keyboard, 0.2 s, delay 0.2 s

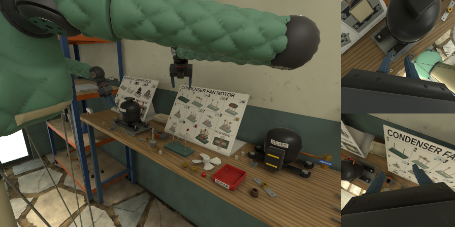R 58 175 1011, 7 88 48, 99 0 -14, 76. L -362 321 1150, 37 93 -3, -10 0 -100, 36. Base. Camera 459, 0 31 95, 100 0 0

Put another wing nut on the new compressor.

L> d4 f2 s15 q8
